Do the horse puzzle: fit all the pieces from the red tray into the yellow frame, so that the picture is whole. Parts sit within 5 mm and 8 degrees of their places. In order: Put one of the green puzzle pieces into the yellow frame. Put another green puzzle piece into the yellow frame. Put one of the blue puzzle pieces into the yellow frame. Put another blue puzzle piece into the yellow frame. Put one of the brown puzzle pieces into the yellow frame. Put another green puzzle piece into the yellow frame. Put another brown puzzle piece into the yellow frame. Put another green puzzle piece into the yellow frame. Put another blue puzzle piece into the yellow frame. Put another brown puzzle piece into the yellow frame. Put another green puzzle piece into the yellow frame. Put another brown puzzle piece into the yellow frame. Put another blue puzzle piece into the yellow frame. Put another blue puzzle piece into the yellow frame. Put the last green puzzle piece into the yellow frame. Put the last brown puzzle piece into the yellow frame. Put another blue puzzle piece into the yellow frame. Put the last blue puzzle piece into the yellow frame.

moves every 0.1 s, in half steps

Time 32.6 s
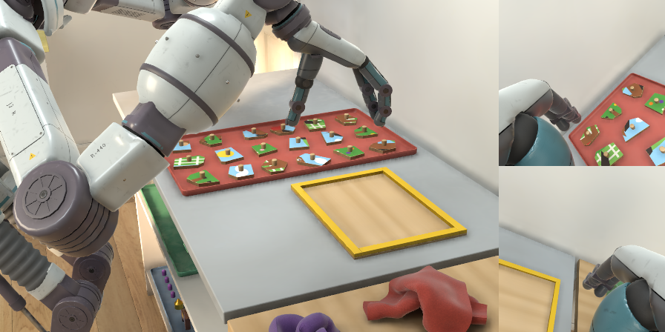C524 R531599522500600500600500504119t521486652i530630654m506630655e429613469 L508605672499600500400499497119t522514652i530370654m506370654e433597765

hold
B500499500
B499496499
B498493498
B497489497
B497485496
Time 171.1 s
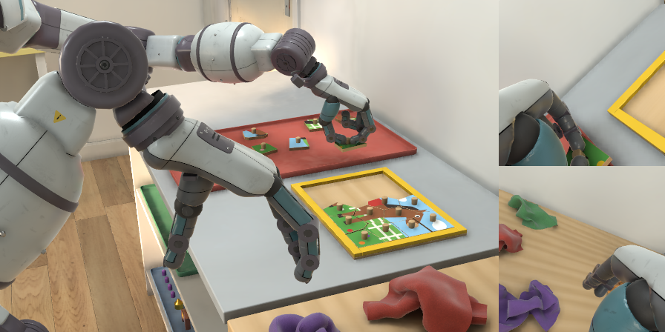C524 R492599412500600500599500489119t521486652i530630654m506630655e383613374 L549653617503600500400503500000t524456633i528430635m509444578e419606672

L486500463497538501500
L488500464498538499500
L488500464498538499500
L488498464497538501500
L488498464497538501500
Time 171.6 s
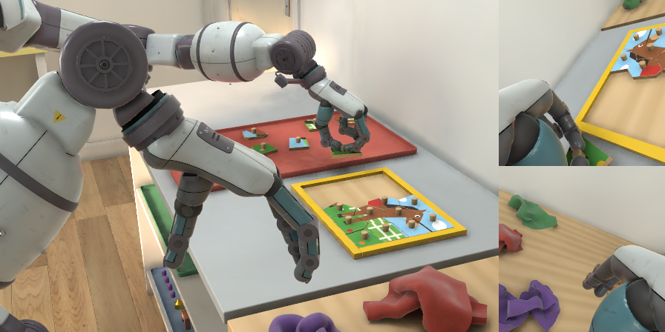C524 R492599412500600500599500489119t521486652i530630654m506630655e383613374 L545653606503600498408503539000t524456633i528430635m509444578e420605672

L489498462500536500500
L489500462500536500500
L487500461497538501500t502493497i501508496
L486502463497538501500t501494497i500507496
L488500464499536502500t502493497i501508496
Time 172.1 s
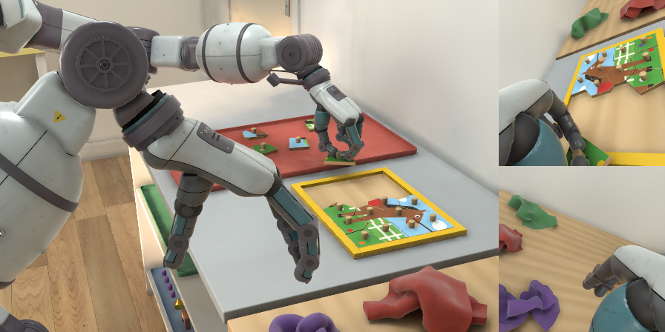C524 R492599412500600500599500489119t521486652i530630654m506630655e383613374 L541653595503600496427504568000t525457633i527430635m509444578e423606669

L488500464500536500500t501491496
L487500461500538500500i502509495
L486500463499538502500
L486500463499536502500t502491496
L488500464500536500500e527502476
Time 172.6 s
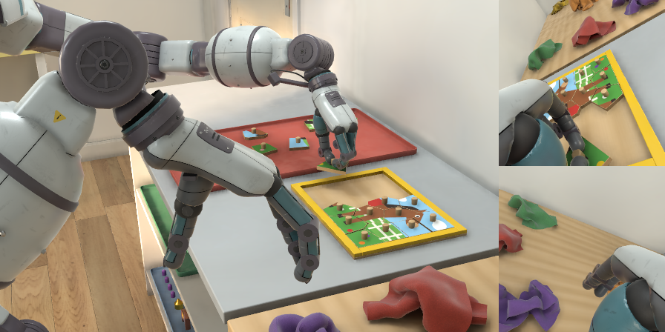C524 R492599412500600500599500489119t521486652i530630654m506630655e383613374 L538652585501600496455504589000t524456633i528430635m509444578e429609663

L487500461500538500500t502492497i501507496e529502473
L487500461499538502500i501508496e530504471
L487502461499536502500t501491496
L488502464500536500500t502491496
L488500464500538500500t501492497
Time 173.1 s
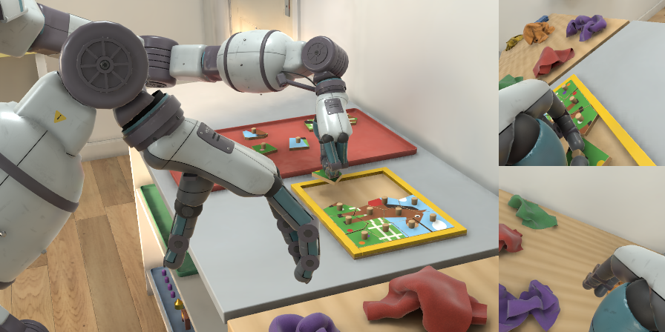C524 R492599412500600500599500489119t521486652i530630654m506630655e383613374 L534653576501600495485505599000t524456633i527430635m509444578e436610655

L486502463500536500500t502491497
L487510461500536500500t502491496
L490516465500534500500t501492497
L491524475501524503500t501493498i501507497
L494528485501512503500t501492497i501508496
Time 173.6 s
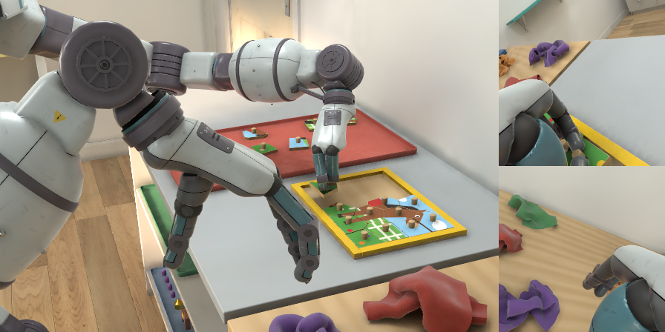C524 R492599412500600500599500489119t521486652i530630654m506630655e383613374 L531656566499600495519505598000t524457633i527430635m509444578e443612646

L498520495500506500500t501493497i501507497
Lt502496498i501504498
hold
hold
Lt501496499
